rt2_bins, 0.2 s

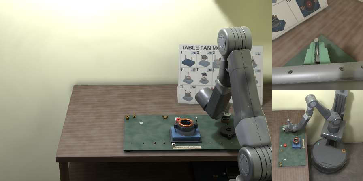R 262 -544 937, -28 -78 -56, -94 34 0, 7. Camera 20 1298 1965, 31 -83 -46, -94 -35 0

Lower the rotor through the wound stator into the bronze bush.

0 129 129 141 128 128 129 254
